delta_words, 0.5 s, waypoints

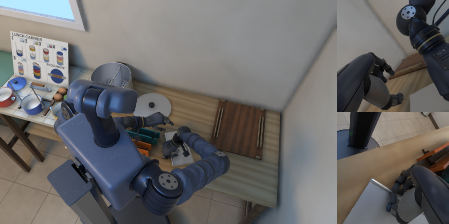R 34 1326 668, 20 98 5, -96 20 -21, 0, tips 17 38 105, 18 59 108, 7 43 71, -10 40 63, -21 39 57. L 11 1203 793, 65 75 13, -73 66 -17, 27, tips 15 -18 124, 15 -76 126, 6 -43 74, -10 -40 66, -22 -39 59. Base. Camera 1325, 1 80 60, 100 -1 0

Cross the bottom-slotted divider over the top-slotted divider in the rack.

R right 4 up 19 away 1 tipnear 1 tipleft 3t502514492i503485491m500500494r500501495l500501497 L right 0t500500500m500499499r500500500l500500500 B500500500
